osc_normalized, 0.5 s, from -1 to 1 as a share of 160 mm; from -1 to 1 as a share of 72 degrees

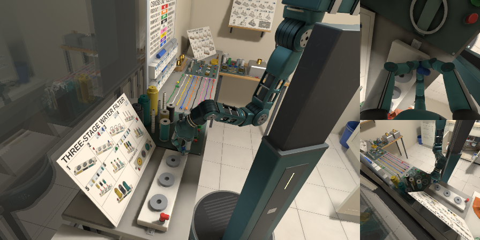R 85 379 52, 0 5 -100, -54 -84 -4, 8, tips 0 -11 149, 11 6 149, -12 7 149. Base. Camera -564 664 697, 77 -30 -56, -31 -95 9

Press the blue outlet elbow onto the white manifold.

[0.002, -0.002, -0.060, 0.000, 0.000, 0.000, 0.39, 0.006, 0.007, -0.013, 0.001, -0.012, -0.006, -0.005, -0.003, 0.014, 0.000, 0.000, 0.000]
